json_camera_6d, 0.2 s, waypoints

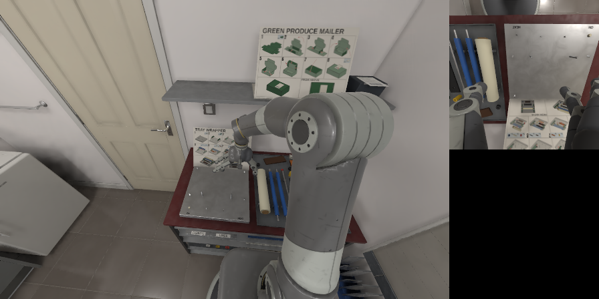R 74 110 796, 0 72 69, -99 -10 10, 150, tips 0 -88 176, 30 124 157, 0 85 178, -30 124 157. Base. Camera 891, 0 -72 -69
{"arm": {"position": [0.074, 0.110, 0.796], "rotation": [-0.145, 0.687, -0.712, -0.989, -0.100, 0.104], "gripper": 0.150, "thumb": [0.000, -0.088, 0.176], "index": [0.030, 0.124, 0.157], "middle": [0.000, 0.085, 0.178], "ring": [-0.030, 0.124, 0.157]}, "base": [0.000, 0.000, 0.000]}

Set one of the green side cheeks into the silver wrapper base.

{"arm": {"position": [0.115, 0.103, 0.794], "rotation": [-0.241, 0.673, -0.699, -0.970, -0.167, 0.174], "gripper": 0.143, "thumb": [0.000, -0.085, 0.177], "index": [0.030, 0.124, 0.157], "middle": [0.000, 0.080, 0.179], "ring": [-0.030, 0.124, 0.157]}, "base": [0.000, 0.000, 0.000]}
